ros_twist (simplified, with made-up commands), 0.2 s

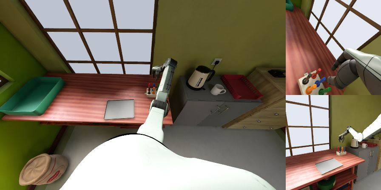R 731 -348 1026, 3 3 -100, 99 17 3, 12, tips 20 34 149, 21 78 150, 8 52 89, -13 48 80. Camera 102 -23 1650, 59 -19 -79, -30 -95 0

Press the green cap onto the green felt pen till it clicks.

finished: true
